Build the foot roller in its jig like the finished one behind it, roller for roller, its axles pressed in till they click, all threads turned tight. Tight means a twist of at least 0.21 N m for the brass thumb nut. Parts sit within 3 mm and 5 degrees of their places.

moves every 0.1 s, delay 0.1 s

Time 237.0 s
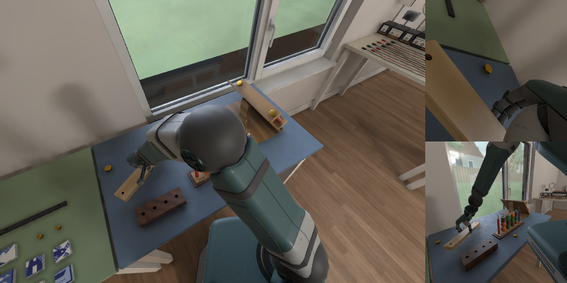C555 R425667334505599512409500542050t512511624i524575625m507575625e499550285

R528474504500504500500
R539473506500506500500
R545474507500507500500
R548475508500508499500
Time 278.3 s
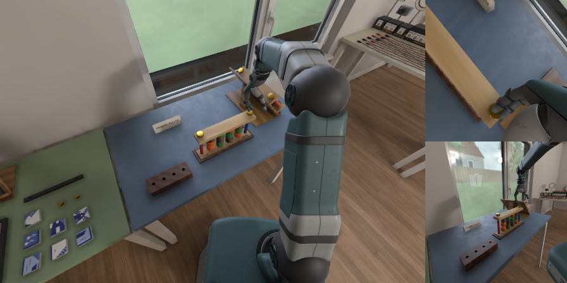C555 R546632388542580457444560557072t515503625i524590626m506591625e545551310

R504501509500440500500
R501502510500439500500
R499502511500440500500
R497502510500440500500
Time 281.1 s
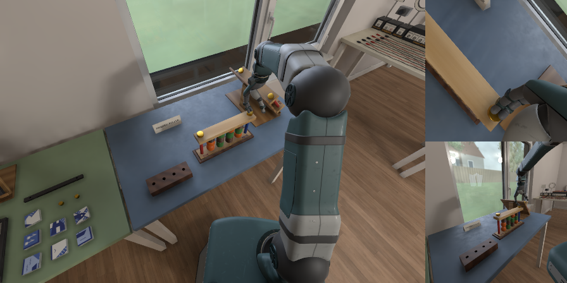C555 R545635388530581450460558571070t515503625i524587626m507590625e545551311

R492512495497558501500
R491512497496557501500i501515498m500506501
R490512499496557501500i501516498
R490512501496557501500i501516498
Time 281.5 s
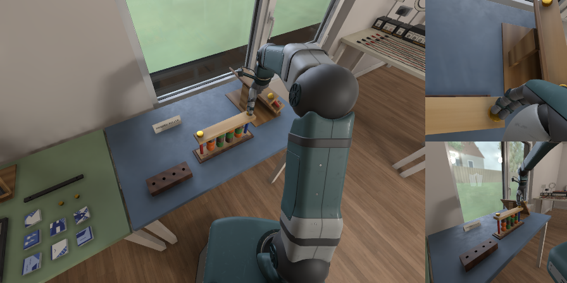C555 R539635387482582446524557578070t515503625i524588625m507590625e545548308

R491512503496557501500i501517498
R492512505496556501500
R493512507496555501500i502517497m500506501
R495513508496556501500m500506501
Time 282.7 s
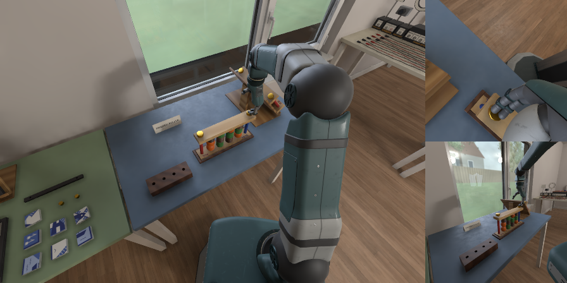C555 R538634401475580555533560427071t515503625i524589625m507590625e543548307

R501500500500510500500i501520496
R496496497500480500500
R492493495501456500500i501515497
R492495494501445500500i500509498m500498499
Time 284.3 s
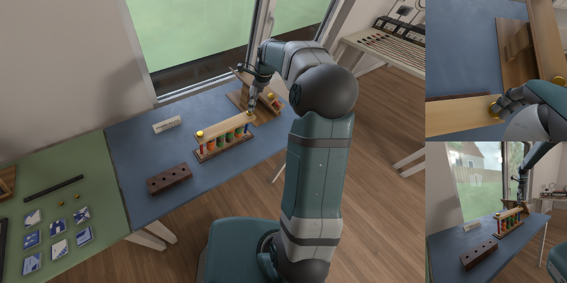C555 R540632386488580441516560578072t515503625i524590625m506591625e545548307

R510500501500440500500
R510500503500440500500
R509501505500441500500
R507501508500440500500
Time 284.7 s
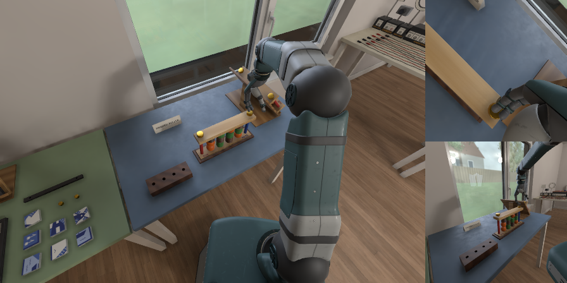C555 R546632387537580453451560563072t515503625i524590625m506591625e545550310

R506501509500440500500
R503501510500440500500
R501501510500440500500
R499502510500440500500
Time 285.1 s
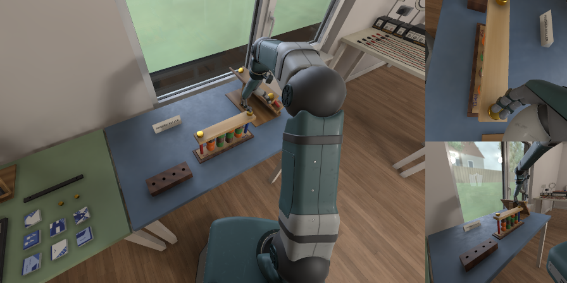C555 R549632393560580498420560503072t515503625i524590625m506591625e544551311

R497502510500441500500
R495502509500441500500
R493501508500441500500
R492501505500441500500
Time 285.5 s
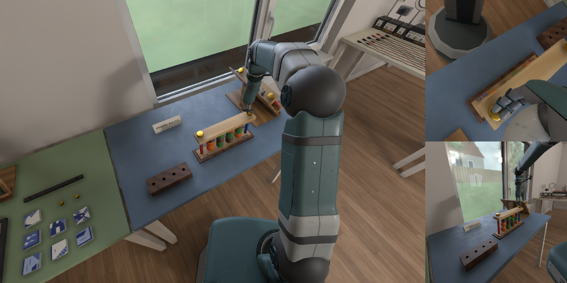C555 R546633399540580545446560441072t515503625i524590625m506591625e543550309

R491501504500445500500
R494501502500465500500
R497500501500486500500
hold
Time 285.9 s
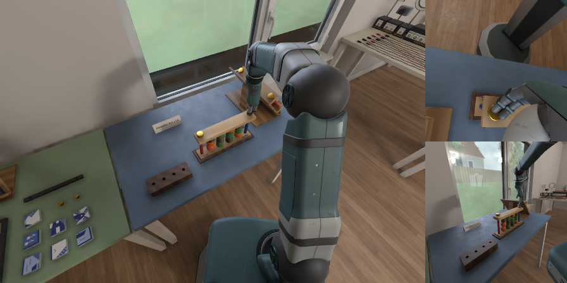C555 R542633401506580560492560421072t515503625i524590625m506591625e542549308

R500500500
R501502500500502500500
R503508501500512500500
R505514501500524500500
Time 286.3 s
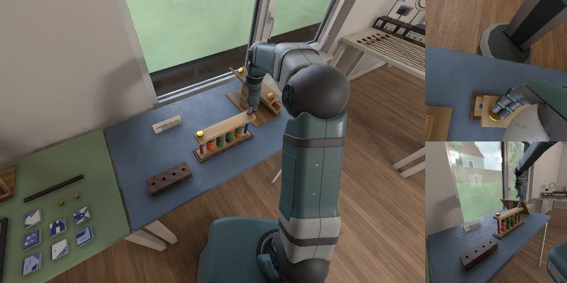C555 R542634401507580560490560421072t515503625i524590625m506591625e542549308

R507513499500539500500
R510512499500551500500i501504500
R510510497501557500500i501507500m501504501
R510510495501559500500i502508500
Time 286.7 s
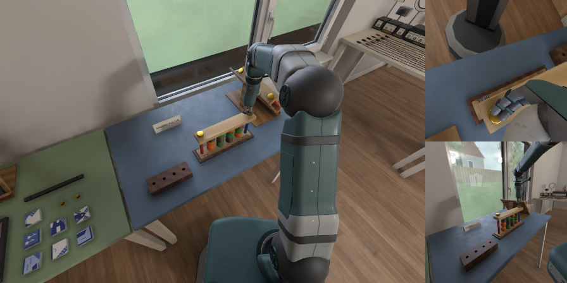C555 R546635399540580544447560440068t515503625i523585625m506587625e543551311

R509510493501559500500i502509500m501505501
R508510492501558500500i502510500m501506501
R506510490501558500500i502511500
R504511489500559500500i502512499m501506501
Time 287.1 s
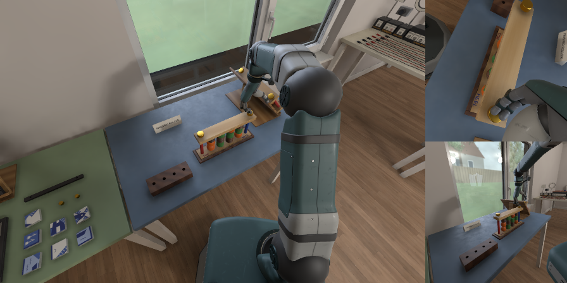C555 R548635394560580501420560500069t515503625i523586626m506588625e543552312

R501511489499559500500i502512499m501506501
R499511490499559500500i502513499
R496511490499558501500i502514499m501506502
R494512491498558501500i502514499
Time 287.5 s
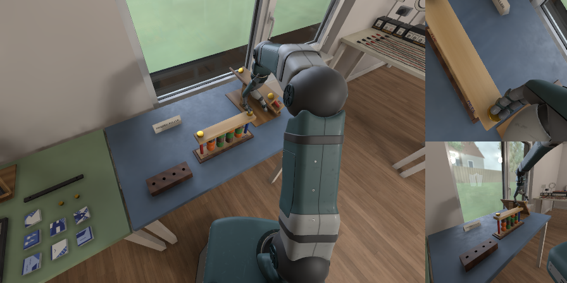C555 R546635389540581457447559561070t515503625i524587626m507590625e545551311

R492512493497558501500i502515498m500506501
R491512495496558501500
R490512497496557501500i502516498
R490512499496557501500i502516498
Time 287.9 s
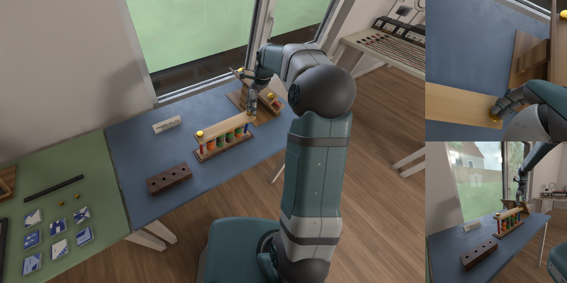C555 R540635387494582443508557581070t515503625i524587626m507590625e545549309

R490512501496556501500
R490512503496556501500i502517497m499506501
R491512506496556501500i502517497
R492512507496556501500i502517497
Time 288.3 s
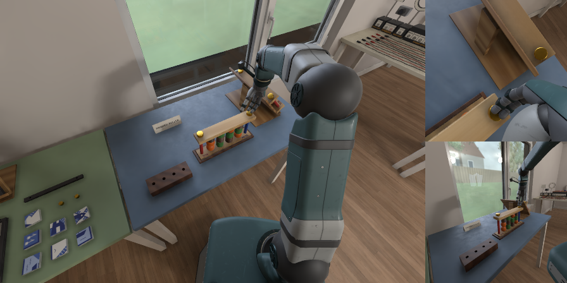C555 R536635389456581461558558557071t515503625i524588626m507590625e545547307

R495512508496556501500i502517497
R496513509497556501500i503517497m500505502
R498513510497555501500
R500513510497555501500i503518497
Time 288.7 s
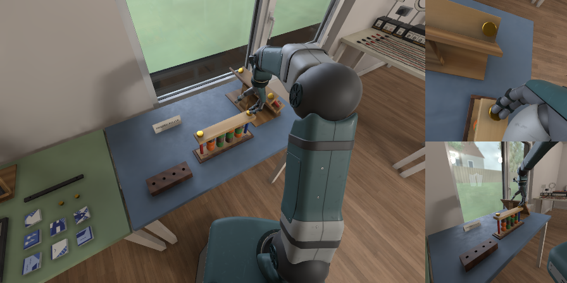C555 R534635395440580511579560490071t515503625i524589625m507591625e544546306

R502513510498556500500
R504513509499556500500
R506513507499556500500
R507512506500553500500i502519496
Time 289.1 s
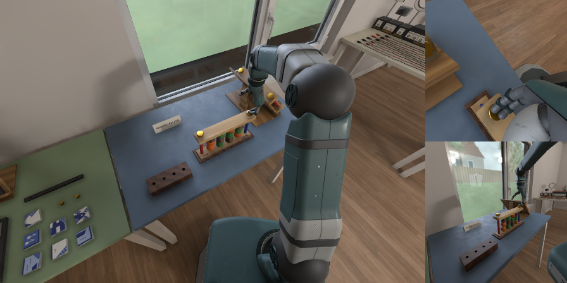C555 R536635400460580545553560440071t515503625i524589625m507590626e543548307

R505507503500534500500m499506501
R501500501500510500500
R497496498501480500500m498506500
R493493495501456500500
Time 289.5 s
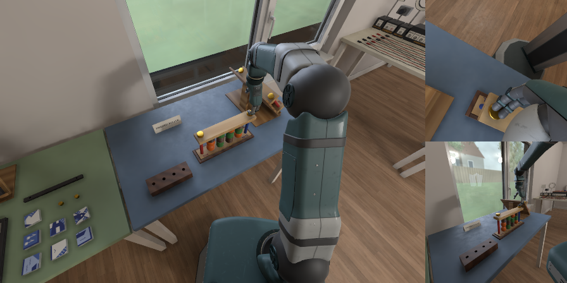C555 R539634401484581557522559422076t515503625i525596624m507594627e543549307

R492495493501445500500i501509498m500499499
R493498494501443500500i499495502m501495499
R495500492500443500500i498486503m501495499
R497500490500443500500i498485503
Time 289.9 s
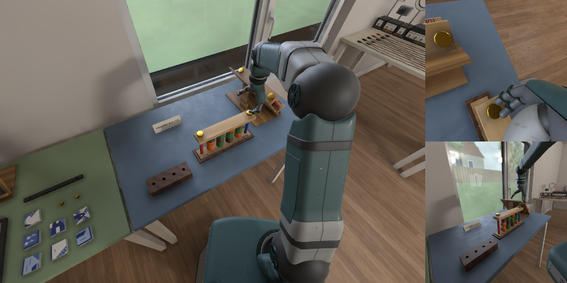C555 R535632397448580530570560461080t515503625i525603623m506593625e543546305

R499500490500443500500
R500500490500443500500m500499500
R502501491500443500500i500498500
R504501491500443500500
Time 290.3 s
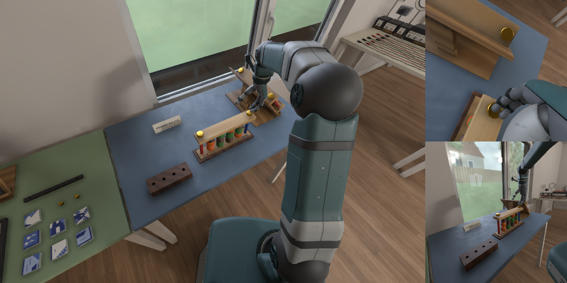C555 R534632391443580481576560525073t515503625i524591625m506591625e545546305

R506500492500443500500
R508500493500442500500
R510500495500442500500
R510501497500442500500
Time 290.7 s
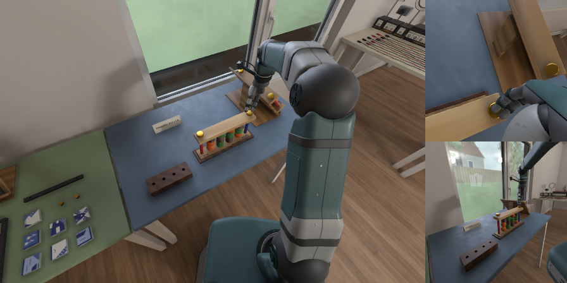C555 R538632386476580445532560573072t515503625i524590625m506590625e545548307

R510500500500441500500
R510500501500440500500
R510500503500440500500
R509500505500441500500
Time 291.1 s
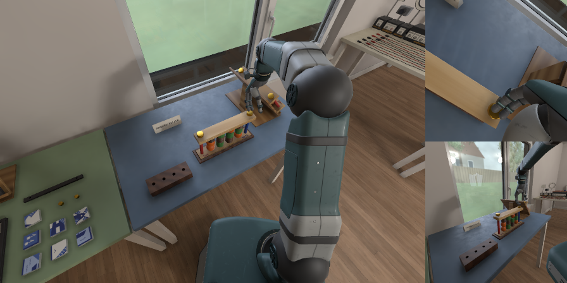C555 R544632386526580446465560572072t515503625i524590625m506590625e545550309

R507500508500441500500
R506501509500440500500
R503502510500439500500
R501502510500440500500
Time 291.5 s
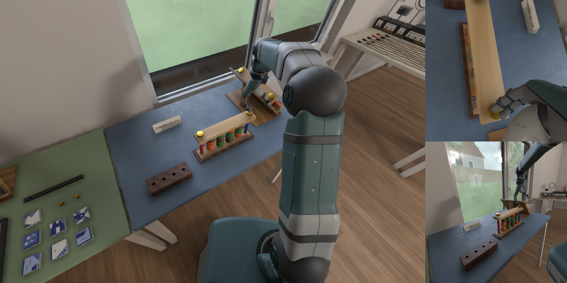C555 R549632391558580485423560520072t515503625i524590625m506590625e544551311

R499502510500441500500
R497502510500440500500
R495501509500440500500
R493501508500441500500
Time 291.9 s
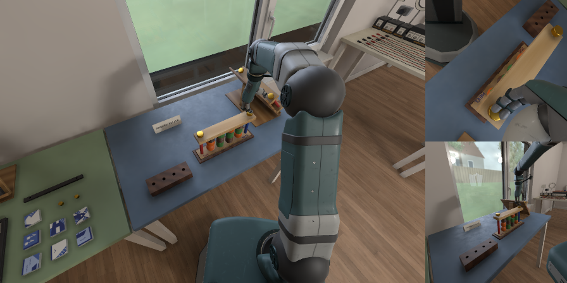C555 R547633397549580535435560453072t515503625i524590625m506590625e543551310

R492502505500441500500
R491502504500445500500
R494501502500465500500
R497500501500487500500
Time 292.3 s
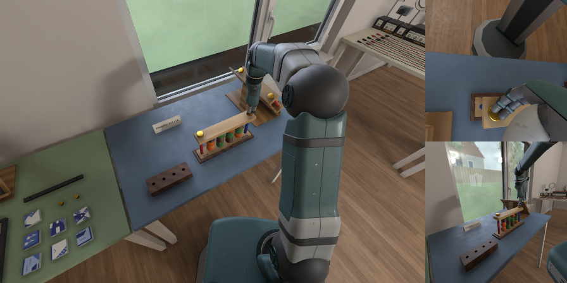C555 R542634401509580560488560421072t515503625i524590625m506590625e542549308

hold
hold
R503508500500512500500
R506514501500525500500
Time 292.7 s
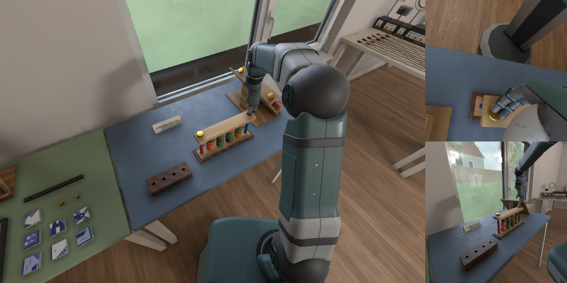C555 R542634401507580560491560421072t515503625i524590625m506590625e542549308

R508512499500540500500
R510511499500551500500i501504500
R510511497501557500500i501507500m501504501
R510511495501558500500i501508501
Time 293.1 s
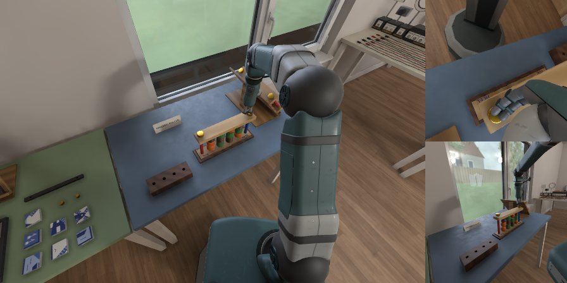C555 R546636399540580544447560440068t515503625i523585625m506587624e543551311

R509512493501558500500i502510500m501505502
R508513492501559500500i502511500m501506502
R507514491500558500500i502513499m501507502
R506516489500559500500i503514499
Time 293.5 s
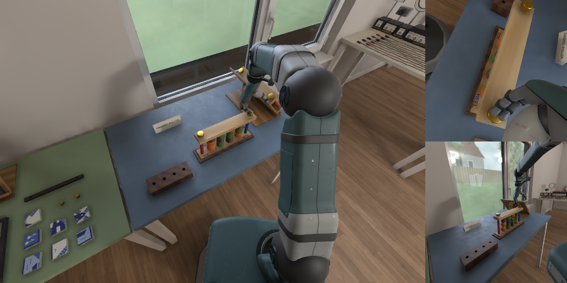C555 R548635394560580501420560500067t515503625i523584626m506587625e543552312

R503517488499559500500i503515499m501508502
R501518488498558501500i503516499m500509502
R498518489498558501500i503518498
R495518489497558501500i502519498m500510502
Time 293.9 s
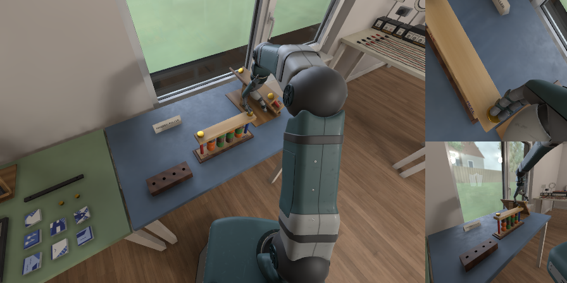C555 R546636389540581458447558561067t515503625i524584626m507587625e545551312

R493518491496558501500i502520498m500511502
R492518492495558501500i503521497
R490518495494557502500i503522497m500511502
R489518497494557502500i503523497m499512502
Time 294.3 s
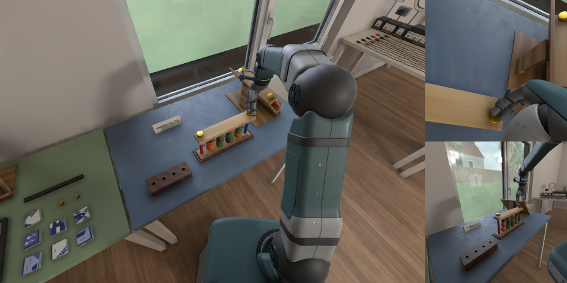C554 R540636387494583445508556583068t515503625i523585626m507588625e545549309

R488518500494557502500i503524496
R488518502494556502500i504525496
R489518505494556502500i504525495m500512502
R491519507494556501500i505526495m500513502
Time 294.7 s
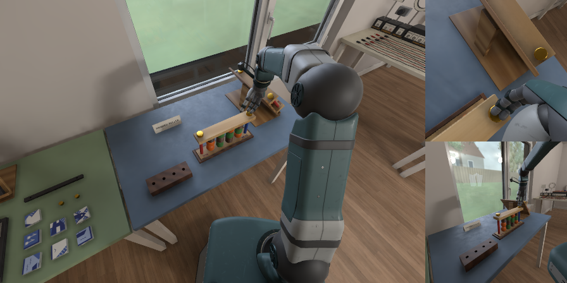C554 R535635390452582467563558552069t515503625i523586626m506589625e545547307

R493519509494556501500i505526494
R495519510495556501500i505527494m500513502
R497519511496556501500
R499519511497556501500i505527494m500514502
